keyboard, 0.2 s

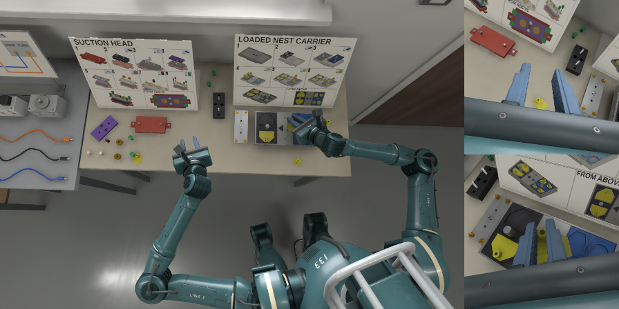R 226 966 348, -45 62 64, 82 1 57, 13. L -140 878 235, -23 60 77, 96 0 29, 30. Base. Camera 1095, 0 98 21, 100 0 0

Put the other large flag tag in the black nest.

R> a18 r3 w10 e8 x12
